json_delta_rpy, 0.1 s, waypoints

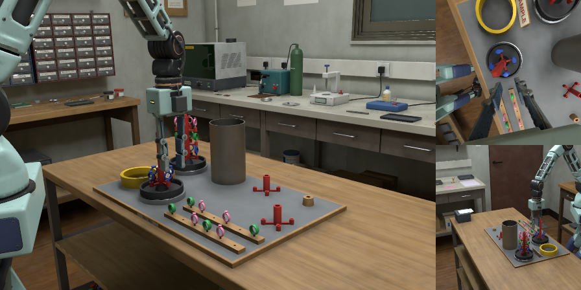R 393 225 120, -1 -2 -100, 91 42 -2, 35. Base. Camera 215 -782 429, 27 93 -26, 96 -29 -3

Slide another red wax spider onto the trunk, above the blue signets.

{"arm": {"position": {"x": 14.0, "y": -15.6, "z": 0.4}, "rotation": {"roll": -0.3, "pitch": -0.1, "yaw": -0.3}}, "base": {"forward": -0.5, "left": 0.2, "turn_left": 0.0}}
